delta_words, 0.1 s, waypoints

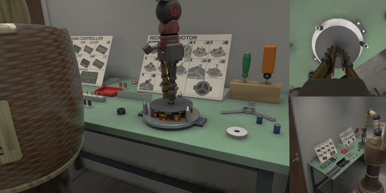R 78 266 800, 1 100 0, 40 0 -92, 13. Base. Camera 361, -2 32 95, 100 5 0

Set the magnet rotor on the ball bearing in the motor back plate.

R down 2 tipaway 0 open 7 B500500500
